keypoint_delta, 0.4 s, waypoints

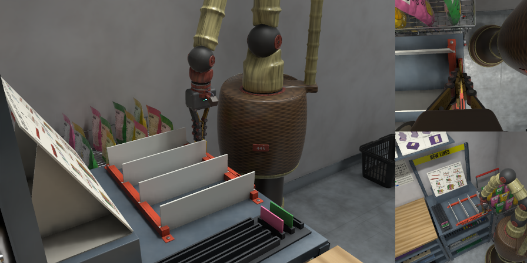R -8 535 1168, -4 100 7, 85 0 52, 3. Base. Camera 600, -1 40 92, 100 3 0

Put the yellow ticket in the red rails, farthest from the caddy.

R492512510515500489507500484 B500500500
